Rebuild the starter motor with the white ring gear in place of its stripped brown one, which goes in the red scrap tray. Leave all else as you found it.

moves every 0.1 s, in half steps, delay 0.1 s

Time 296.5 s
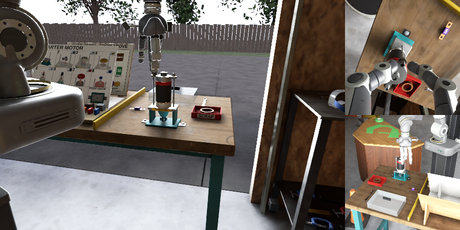C520 R482530458500600500458500591017t500479676i530624657m500519678r470624657e435410387

R500500500500402500500
R500500500498402499500t500502500m500499500
R500500500498402499500t500505500m500495500
R503504502500404500500e514502495
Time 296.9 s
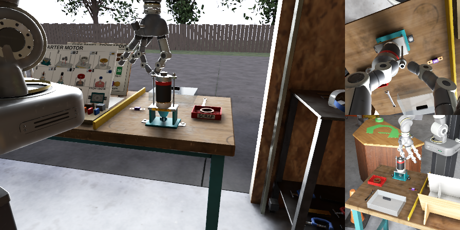C520 R482530458500600500407500537014t500482675i530624657m500519678r470624657e436410387

R503506500500422500500t500499500m500495500
R501504498500460500500t500500499m500498499
Rt500502499i500497503m500493497r500497503
Rt500507498i500493506m500489495r500493506
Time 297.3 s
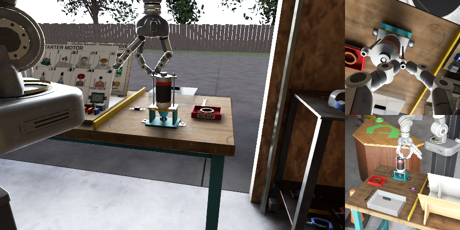C520 R482531458500600500400500491008t500484675i530624657m500515678r470624657e437410386

Ri500493506m500490496r500493506
R500498500500520500500t500502500i500492506m500497499r500492506
R499498502500560500500i500492506r500492506
R499500502500588500500t500502499i500492506m500496498r500492506
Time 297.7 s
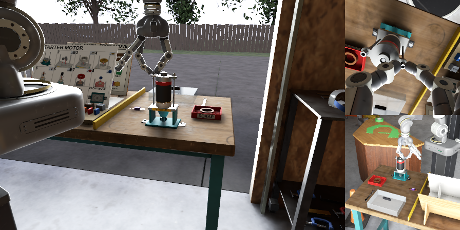C520 R482531458500600500401500513006t500485675i530614665m500514677r470615665e437410386

R500500500500598500500t500503499i500492505m500494498r500492505
R502500501500598500500t500505498i500493504m500492497r500492505
R502500501500598500500t500506497i500494503m500491496r500493504
R502500501500598500500t500507497i500493504m500490496r500492504
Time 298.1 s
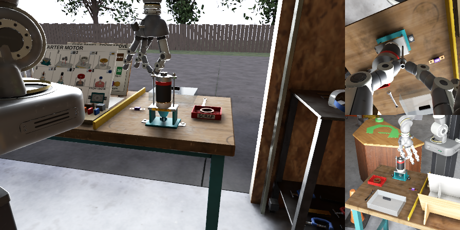C520 R482531458500600500430500571006t500485675i530606671m500514677r470606671e436410387

R502500501500598500500t500507497i500493504m500489495
R502500501500598500500t500508497i500493503r500494503
R502500501501598498500m500489496r500494503
R502500501501598498500i500496501
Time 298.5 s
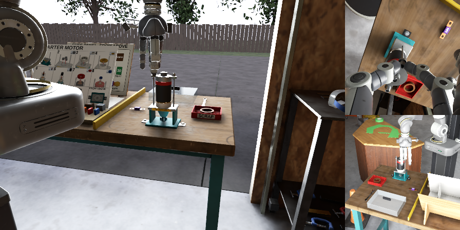C520 R482531458500600499508500600005t500485675i530597675m500513677r470597675e435410388

R502498501502598501500
R503500502502598501500
R504500501500598500500
R502500501500598500500
